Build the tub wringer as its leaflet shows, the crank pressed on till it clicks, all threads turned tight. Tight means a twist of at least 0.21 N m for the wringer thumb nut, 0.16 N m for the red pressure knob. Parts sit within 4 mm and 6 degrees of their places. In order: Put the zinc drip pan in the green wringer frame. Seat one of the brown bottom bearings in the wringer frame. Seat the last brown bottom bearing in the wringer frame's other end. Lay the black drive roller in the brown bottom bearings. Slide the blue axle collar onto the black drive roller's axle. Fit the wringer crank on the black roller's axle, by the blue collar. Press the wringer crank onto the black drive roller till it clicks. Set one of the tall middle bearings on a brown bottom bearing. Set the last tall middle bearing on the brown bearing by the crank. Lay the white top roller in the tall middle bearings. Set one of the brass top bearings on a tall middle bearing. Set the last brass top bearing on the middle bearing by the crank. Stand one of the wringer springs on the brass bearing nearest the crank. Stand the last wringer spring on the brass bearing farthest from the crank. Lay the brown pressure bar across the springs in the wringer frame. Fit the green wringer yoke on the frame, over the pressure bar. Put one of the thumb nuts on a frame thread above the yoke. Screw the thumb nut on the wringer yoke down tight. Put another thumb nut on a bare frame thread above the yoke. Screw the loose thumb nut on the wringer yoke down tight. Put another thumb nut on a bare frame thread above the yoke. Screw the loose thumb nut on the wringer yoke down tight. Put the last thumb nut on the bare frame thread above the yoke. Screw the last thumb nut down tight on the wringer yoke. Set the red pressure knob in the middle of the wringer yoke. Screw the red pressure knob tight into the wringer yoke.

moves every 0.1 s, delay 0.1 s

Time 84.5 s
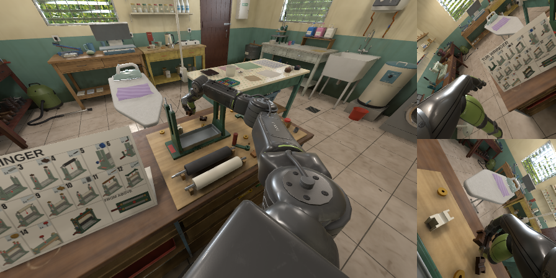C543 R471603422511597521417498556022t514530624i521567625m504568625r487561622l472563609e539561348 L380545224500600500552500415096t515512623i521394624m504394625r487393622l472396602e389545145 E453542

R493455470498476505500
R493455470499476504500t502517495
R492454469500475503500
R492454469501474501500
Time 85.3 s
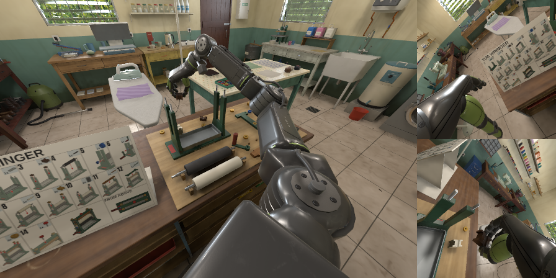C543 R464565397490597523401494484022t514530624i521567626m504567625r487561622l472563609e543551348 L380545224500600500552500415096t515512623i521394624m504394625r487393622l472396602e389545145 E453542

R490468460505474498500
R489481455504476500500
R491497460502482501500
R495509471500489501500
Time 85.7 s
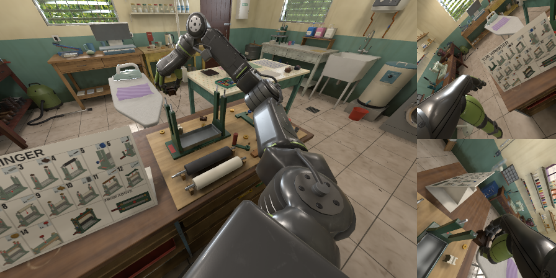C543 R459555380483595525414497450022t514530624i521567626m504567625r487561622l472563609e539547348 L380545224500600500552500415096t515512623i521394624m504394625r487393622l472396602e389545146 E453542

R498517484500494500500e509507499
R500519494t502515495i500490497m500494498
R501514499t502511497i500492498m500496499
hold
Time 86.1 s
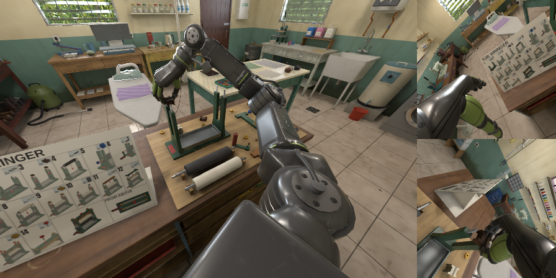C543 R458562374481595524418498443022t515529624i521567626m504567625r487561622l472563609e542550348 L380545224500600500552500415096t515512623i521394624m504394625r487393622l472396602e389545145 E453542

R501500499499500501500t502512497
hold
R501499499500500500500
hold
hold
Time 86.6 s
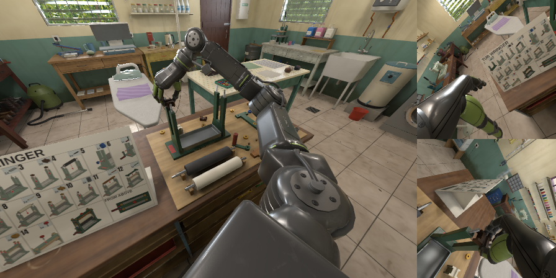C543 R458563374481595523418497443023t515529624i521567626m504567625r487561622l472563609e543551348 L380545224500600500552500415096t515512623i521394624m504394625r487393622l472396602e389545145 E453542

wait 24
R499502498500502499500
R498505497500504497500
R498507497500504497500
R499507498500503498500
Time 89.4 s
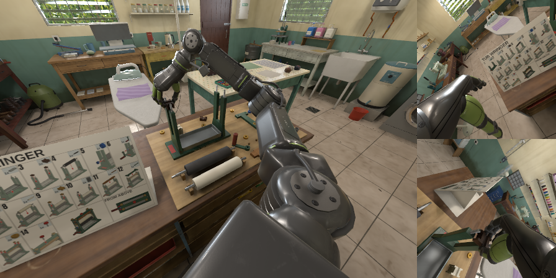C543 R457565373484596524416499446023t515529624i521567626m504567625r487561622l472563609e542551348 L380545224500600500552500415096t515512623i521394624m504394625r487393622l472396602e389545145 E453542

R500508499
R501508499
hold
hold
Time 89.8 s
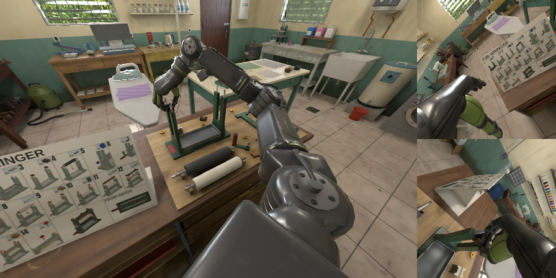C543 R457569373486596524415500448023t515529624i521567626m504567625r487561622l472563609e543552348 L380545224500600500552500415096t515512623i521394624m504394625r487393622l472396602e389545145 E453542

R501499499
hold
hold
hold
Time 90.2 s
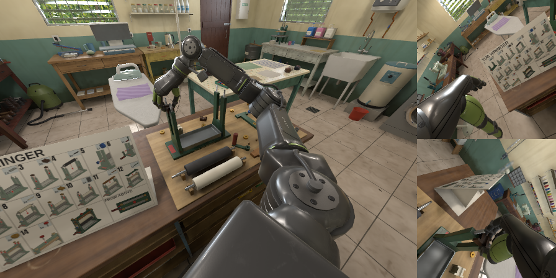C543 R457569373486596524415500448023t515529624i521567626m504567625r487561622l472563609e543553348 L380545224500600500552500415096t515512623i521394624m504394625r487393622l472396602e389545145 E453542

R501499500
R502499500
hold
hold
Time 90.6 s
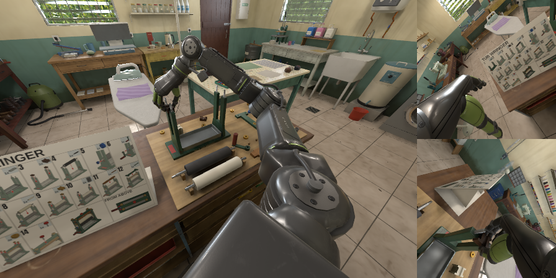C543 R457569373486596524415500448023t515529624i521567626m504567625r487561622l472563609e543553348 L380545224500600500552500415096t515512623i521394624m504394625r487393622l472396602e389545145 E453542

hold
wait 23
R501505499503501502500
R501510499507501504500
R502509498512500507500
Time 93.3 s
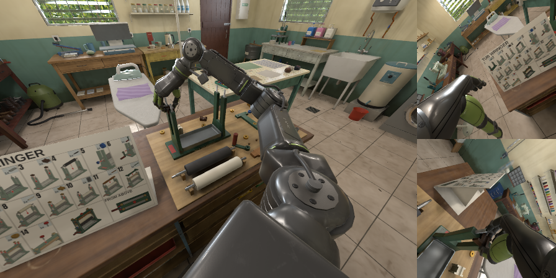C543 R457570373484595527414500449023t515529624i521567626m504567625r487561622l472563609e545553348 L380545224500600500552500415096t515512623i521394624m504394625r487393622l472396602e390545145 E453542

R503504497516500510500
R503504497518500511500t501513496r500498499
R503505497518499511500t501515495i499490497
R503505497518499511500t501517495i499489497m500495499
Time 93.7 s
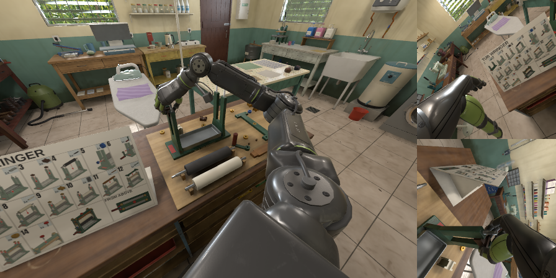C543 R457573373472583548414501448023t515529624i521567626m504568625r487561621l472563609e555556345 L380545224500600500552500415096t515512623i521394624m504394625r487393622l472396602e389545146 E453542

R503505497519500512500t502518494m500494498
R502506497519500512500t502519494i499488497
R502506497518500511500
R502507498518500511500
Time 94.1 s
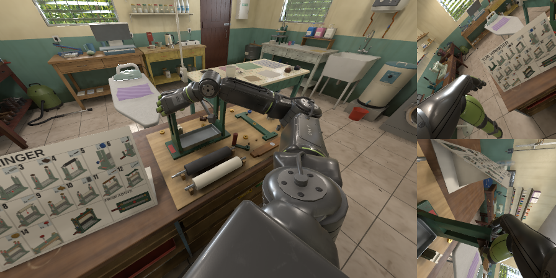C543 R457574373459560569414501448022t515530624i520567626m504568626r487560621l472563609e567557340 L379545224500600500552500415096t515512623i521394624m504394625r487393622l472396602e389545146 E453542

R502510498517500511500t502512497i500491498m500495499
R502518497512499507500
R501527498505499503500t502514496i500490497m500495498
R501530500t501512497i500492498m500496498
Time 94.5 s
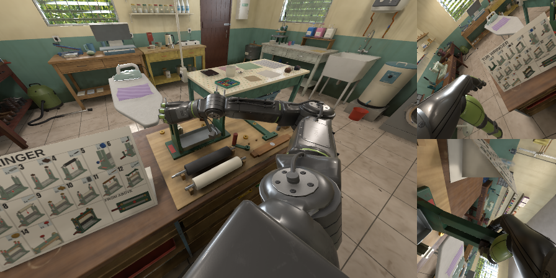C543 R457580372452539579415501448022t515529624i520567626m504567626r487561621l472563609e574558336 L379545224500600500552500415096t515512623i521394624m504394625r487393622l472396602e389545146 E453542

R501531500t501513496
R502531500t501510497i500493498r501499500
R502530500
R502528499t501511497
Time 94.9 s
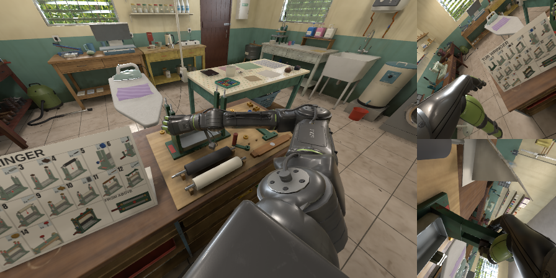C543 R457593372452539579415501448023t515529624i521567626m504567625r488561621l472563609e574561335 L379545224500600500552500415096t515512623i521394624m504394625r487393622l472396602e389545146 E453542

R502525499t501515496i500491498r500498499
R502519500t501514496i500492498
R501513500t501511497i500493498
R501506499t500503499i500498499m500499499r500499500
